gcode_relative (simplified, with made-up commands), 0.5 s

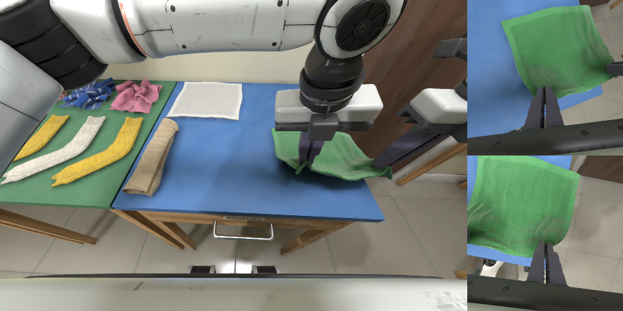R 353 -331 893, 7 4 -100, 0 -100 -4, 4. L 362 -161 897, 9 -22 -97, -21 -96 20, 5. Base. Head 0 52. Camera 145 0 1180, 62 0 -78, 0 -100 0

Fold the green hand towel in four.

T1 G91 G1 X-26.2 Y4.0 Z20.2 A-0.1 B3.4 C-0.3 S0.0
T2 G91 G1 X-29.9 Y4.2 Z17.0 A-1.3 B4.4 C0.0 S6.5
